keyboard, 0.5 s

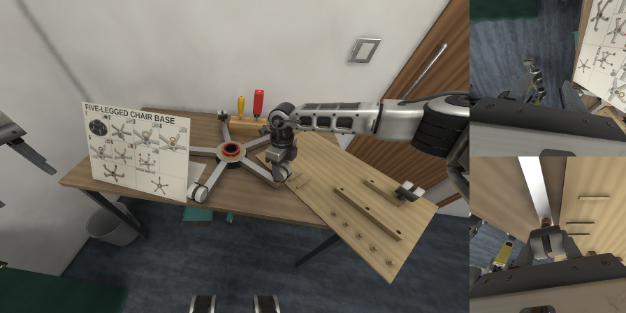R 162 435 344, 15 98 -15, 68 1 74, 49. L -362 223 151, 1 100 -1, 40 0 91, 62. Base. Head 0 46. Camera 529, 0 72 69, 100 0 0

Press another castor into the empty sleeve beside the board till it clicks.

R> d8 f9 s7 i7 j8 x10
